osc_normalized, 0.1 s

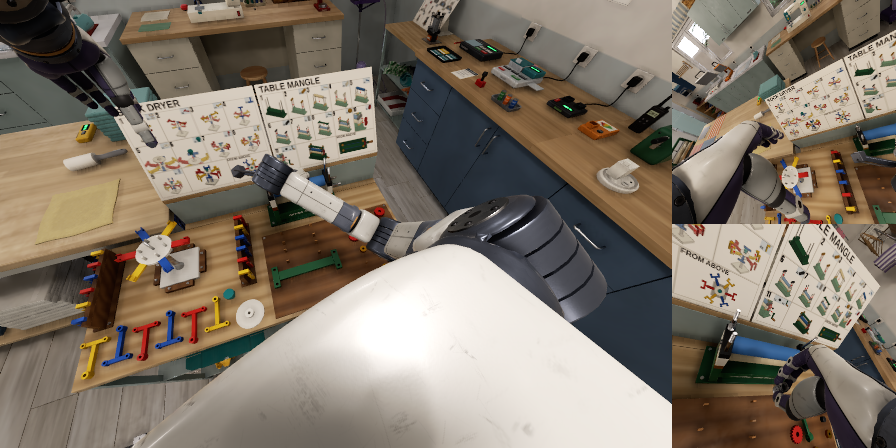R 556 -232 224, -1 0 -100, 65 -76 0, 7, tips 15 36 124, 24 58 125, 7 58 125, -10 43 56, -22 42 51. L 563 -6 568, 0 0 -100, -100 0 0, 96, tips 15 12 123, 21 -106 124, 4 -106 125, -13 -107 122, -28 -104 102. Base. Head -39 57. Camera 104 -44 782, 42 -34 -84, -63 -78 0

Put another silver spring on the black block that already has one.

[0.131, 0.044, 0.035, 0.003, 0.004, -0.086, 1.00, 0.000, 0.000, 0.000, 0.000, 0.000, 0.000, 0.000, 0.000, 0.000, 0.000, 0.000, 0.000, 0.000, 0.000, 0.000, 0.000, 0.000, 0.000, 0.000, 0.000, 0.000, -1.00, 0.000, 0.000, 0.000, 0.000, 0.000, 0.000, 0.000, 0.000, 0.000, 0.000, 0.000, 0.000, 0.000, 0.000, 0.000, 0.000, 0.000, 0.000, 0.000, 0.000]
